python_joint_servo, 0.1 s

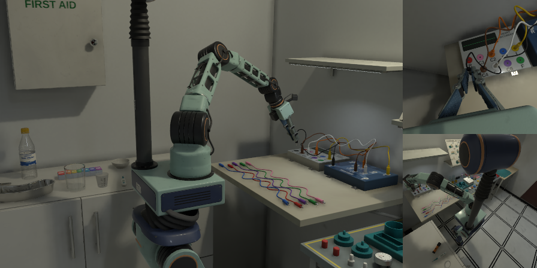R joints -53 51 -34 75 14 33 26, 683 325 109, 53 -1 -85, -1 -100 0, 10. Torso joints 372. Base. Camera -482 -1178 555, 41 88 -23, 91 -42 0
arm.servo_j([-0.922, 0.886, -0.598, 1.307, 0.239, 0.573, 0.461])
arm.gripper.move(0.010)
torso.move(0.372)
base.move(0.000, 0.000, 0.000)

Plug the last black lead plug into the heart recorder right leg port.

arm.servo_j([-0.920, 0.896, -0.592, 1.320, 0.242, 0.547, 0.461])
arm.gripper.move(0.000)
